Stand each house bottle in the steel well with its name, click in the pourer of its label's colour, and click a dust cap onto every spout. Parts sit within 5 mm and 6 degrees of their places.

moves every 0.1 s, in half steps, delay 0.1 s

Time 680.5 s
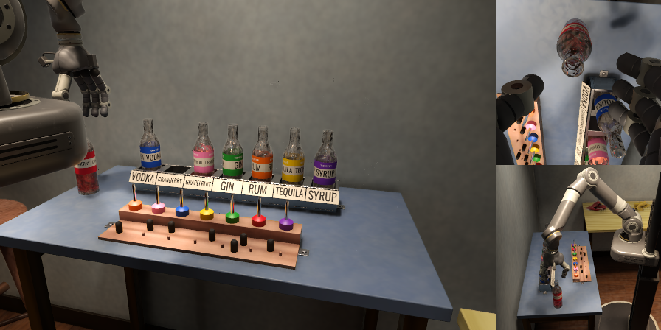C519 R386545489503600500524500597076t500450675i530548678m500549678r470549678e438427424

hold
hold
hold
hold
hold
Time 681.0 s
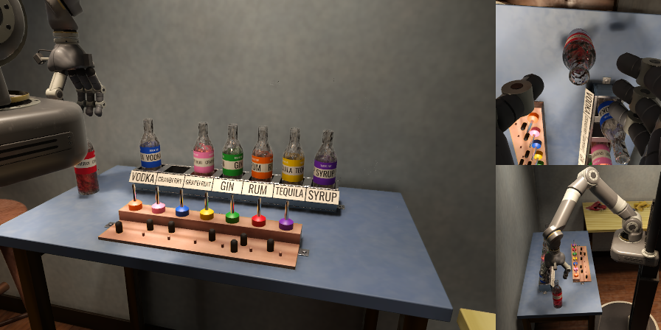C519 R384545488500600500524500597076t500450675i530548678m500549678r470549678e439427423

hold
R502502499
hold
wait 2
R498520501
R498546501e505524522
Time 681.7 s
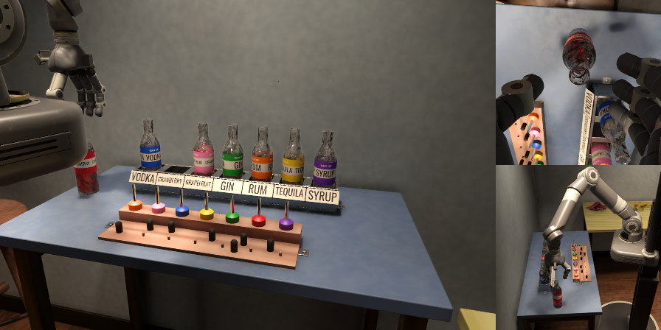C519 R384545488500600500524500597076t500450675i530548678m500549678r470549678e439427423

R500574500e506536532
R502592499e502544539
R499592498
R499580498
R500558500
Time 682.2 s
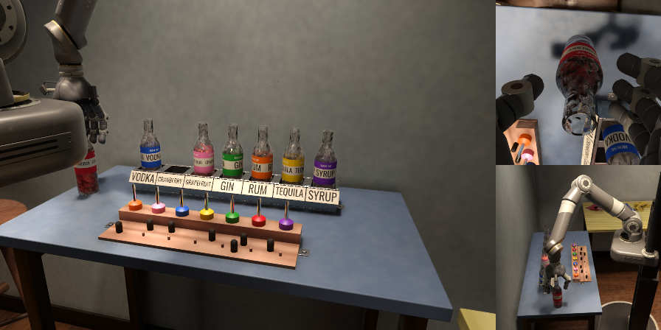C519 R384567488500600499524501597076t500450675i530548678m500549678r470549678e439437432

R502536499
R500516500
R500504500
hold
hold
Rt500508500i500492500m500492500r500492500
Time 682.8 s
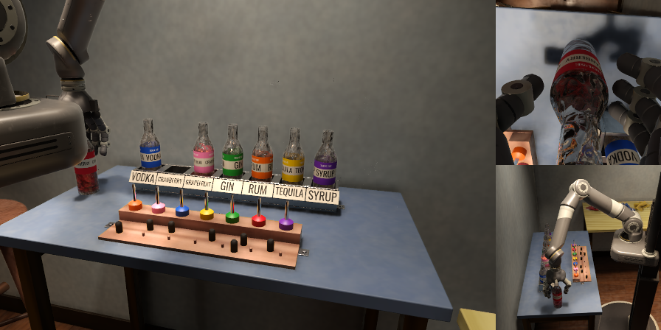C519 R384574488500600500524500597076t500450675i530548678m500549678r470549678e438442436

Rt500512500i500488500m500488500r500488500
Rt500512500i500488500m500488500r500488500
Rt500512500i500488500m500488500r500488500
Rt500511500i500488500m500488500r500488500
Rt500499500i500489500m500501499r500488500
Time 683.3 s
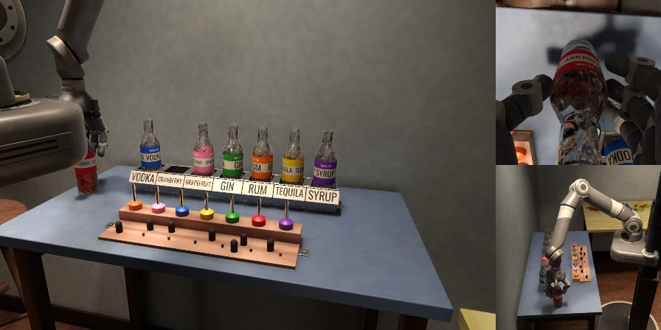C519 R384574488500600500524500597052t500462676i530534678m500537679r470535678e438442436

Rt500503499i500501500m500497499r500500499
Rt500512497i500500499m500492498r500500499
Rt500520495i500497498m500487498r500497498
Rt500522494i500493498m500486497r500493498
R500490500i500492498m500482496r500493498
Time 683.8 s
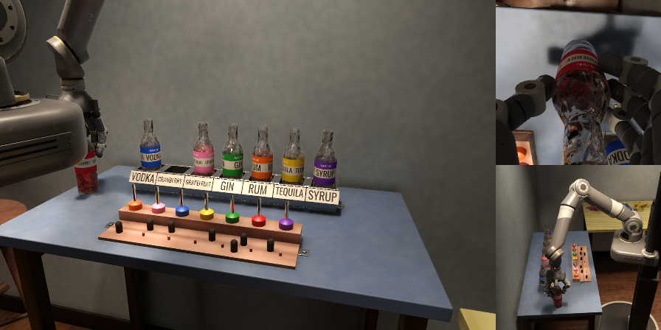C519 R384574488500600500524500597050t500466675i530527677m500539679r470528677e438442436

R500472500t500519494m500478495r500493499
R500466500m500477495
R499476498
R499490498
hold
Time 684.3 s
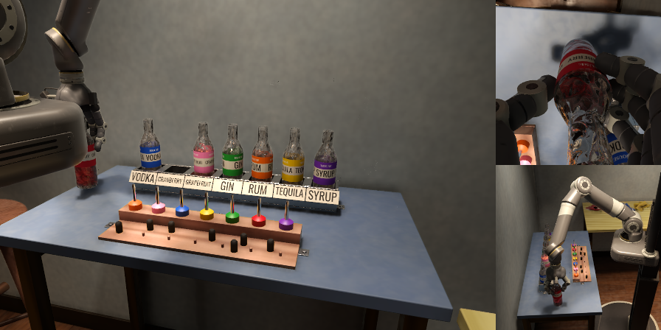C519 R384569488500600500524500597050t500467675i530525676m500540679r470526677e438439434

hold
R515484493
R533470485e527478473
R559456475e542464455
R579452464502500499500e548454439
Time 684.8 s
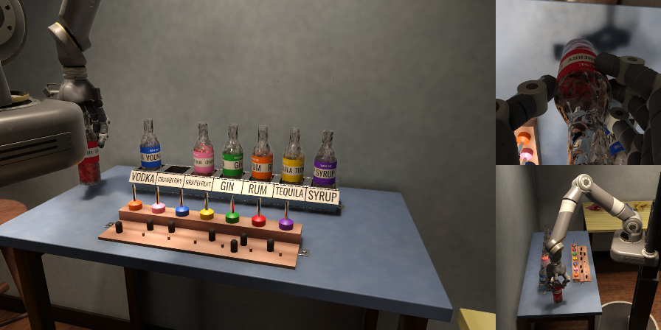C519 R389565486500600500524500597050t500467675i530525676m500540679r470526677e441436431

R588450461e547450429
R592452460500500500500
R597460467
R599468475500500500500
R604474484
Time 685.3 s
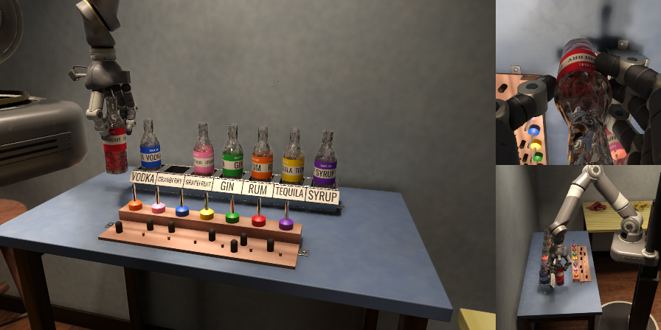C519 R414554477500600502524498597050t500467675i530525676m500540679r470526677e453423411

R604478492e539492452
R602486512e541508470
R595494535502500499500e536520493
R578508561e530534522
R560516575e525546545
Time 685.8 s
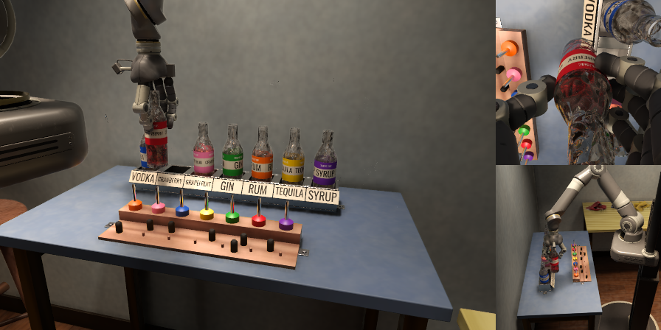C519 R442550480500600502524498597050t500467675i530525676m500540679r470526677e464423401

R536518568e515544546
R520514550
R508506525
R501498508
R500496500
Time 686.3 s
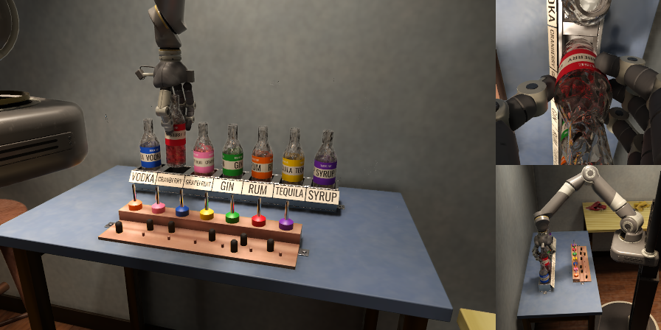C519 R449555494500600502524498597050t500467675i530525676m500540679r470526677e468433410

hold
R499498498501500497500
R497510499
R497524499501500496500
R499544498
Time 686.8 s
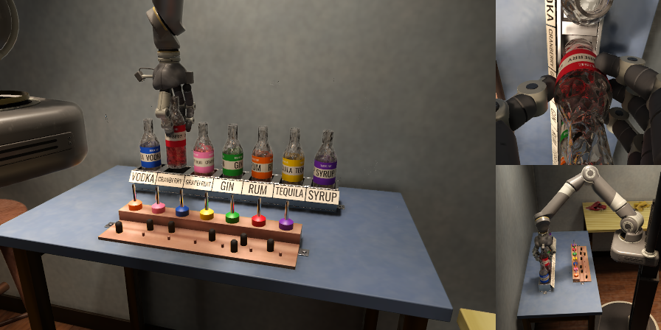C519 R449556494502600503524497597050t500467675i530525676m500540679r470526677e468433411

R500556500
R499556498
R500544500
R500528500e509520510
R500514500
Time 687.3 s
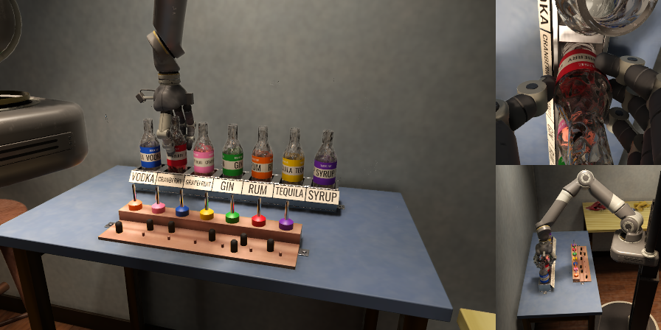C519 R449571494503600503524497597050t500467675i530525676m500540679r470526677e468439417

hold
hold
R497496499
hold
R500500500t500514497i500497500m500483497r500495499
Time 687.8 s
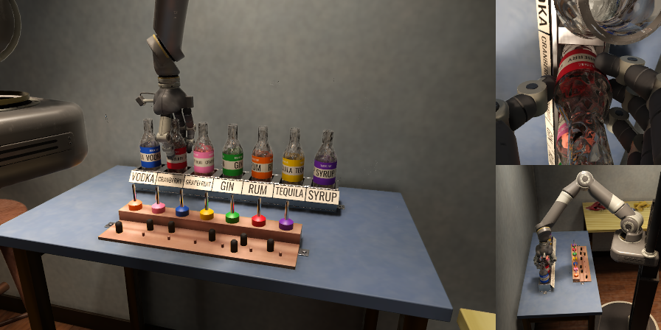C519 R449572494503600503524497597050t500467675i530525676m500540679r470526677e469441418

Rt500505499i500499500m500494499r500498500
R500500500t500499500i500501500m500501500r500501500
Rt500498500i500502500m500502500r500502500
R499494498t500497500i500504500m500503500r500504500
R499476498t500496500i500505500m500504500r500505500
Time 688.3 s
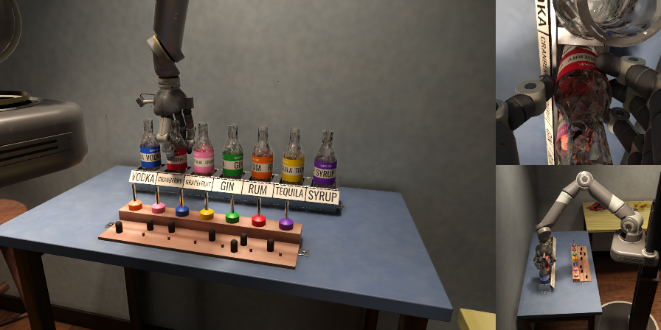C519 R449572494503600503524496597054t500464676i530526677m500542679r470527677e469442418

R499454496t500488500i500519500m500512499r500519500
R498426492t500480500i500525501m500518499r500526500
R496408487499500503500t500477500i500528501m500520499r500527500
R492404475t500482500m500512499r500518500e490448449
R491410465496500501500m500503500e487448445
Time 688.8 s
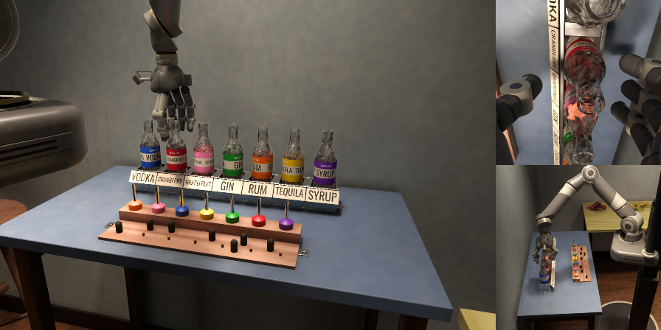C519 R448554492502600503524496597093t500445676i530554678m500561678r470555678e467432411

R490432463m500498500e485458454
R490456468m500497500
R494480481
hold
hold
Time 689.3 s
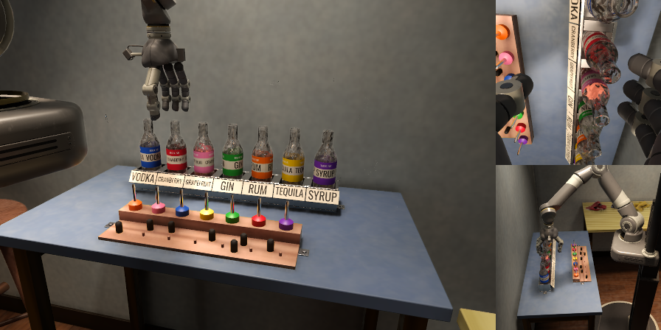C519 R446541484502600502524498597100t500438676i530560678m500561678r470560678e463422399

hold
Ri500501500
Rt500495501i500509500m500504501r500509501
Rt500485503i500529498m500514502r500528498
Rt500476502i500543492m500523501r500543492
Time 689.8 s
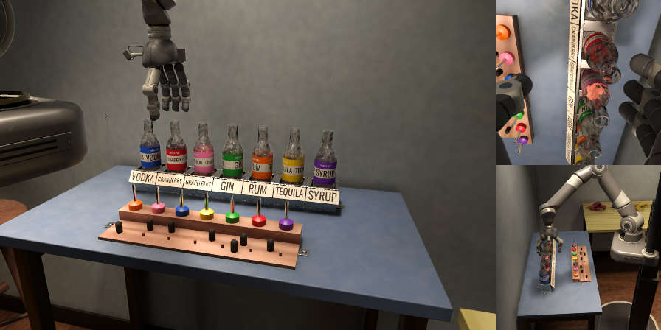C519 R446541484502600502524498597104t500435676i530565678m500563679r470565678e463422400

Rt500479500i500552481m500524499r500552481
Rt500482497i500536483m500516498r500536483
Ri500521486r500521487
Ri500508493r500508493
Rt500497499
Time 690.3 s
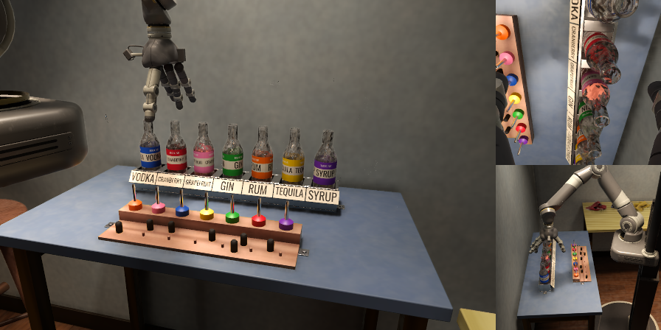C519 R446541484502600502524498597152t500409676i530622660m500590678r470622659e463422400

R499500496t500504500m500496500
R491504480t500513500m500488500
R485506459m500488500
R476512432503500501500t500511500m500489500
R470522413t500508500m500489500
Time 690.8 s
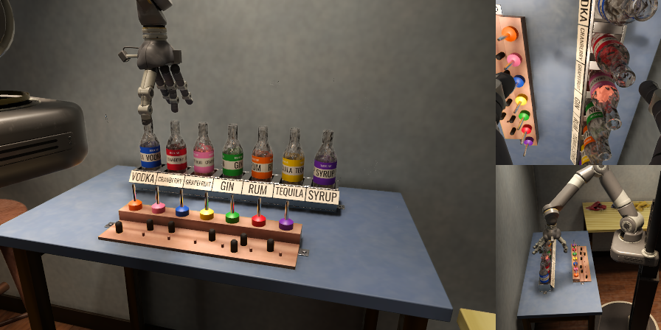C519 R444542478502600502524498597136t500419676i530620661m500578678r470620661e462420397

R473538408t500507500m500489500e487476460
R473552414500500500500t500506500m500489500e492486475
R476568426501500502500t500506500m500489500
R481578433t500507500m500489500
R483582438500500500500t500508500m500489500
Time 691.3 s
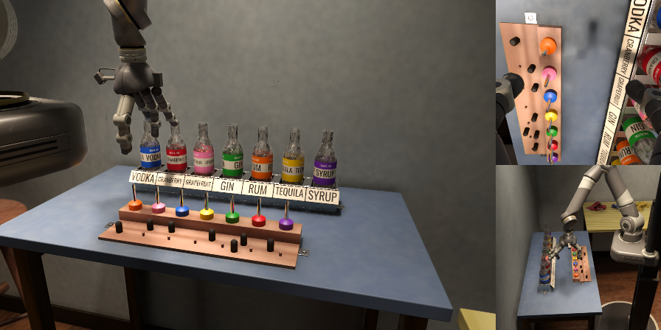C519 R436556455501600504524496597110t500428676i530620661m500562678r470620661e459414389

R483580447502500499500t500509500m500488500
R485566459t500509500m500488500
R490546470t500509500m500488500
R497522484t500509500m500488500
Rt500509500m500488500
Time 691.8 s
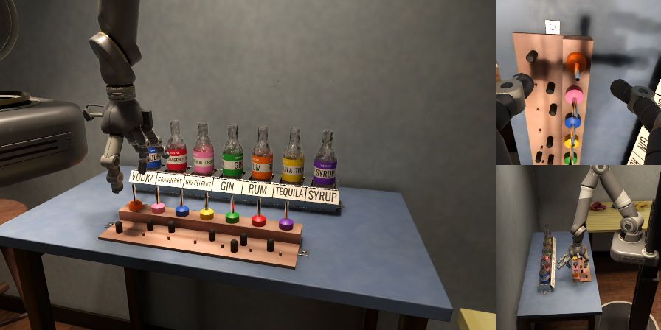C519 R433574443501600504524496597082t500440676i530620662m500545678r470620661e456418399

Rt500509500m500495500
R500500500t500509500m500495500
Rt500511500m500496500
Rt500511500
Rt500512500
